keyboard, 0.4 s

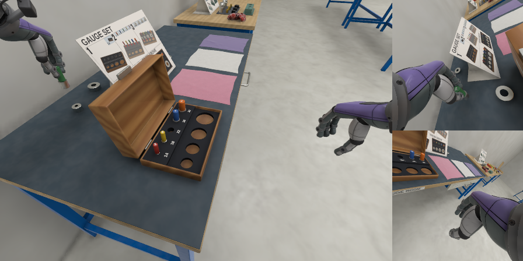R 325 324 280, 0 100 0, -17 0 99, 41, tips 15 19 125, 21 75 125, 4 74 126, -12 75 122. L -376 230 451, 0 100 0, 21 0 -98, 9, tips 15 -34 124, 22 -59 126, 4 -57 125, -13 -52 122. Base. Head 0 46. Camera 1287, 0 72 70, 100 0 0

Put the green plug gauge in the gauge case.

L> d38 r58 s10 q3 x9
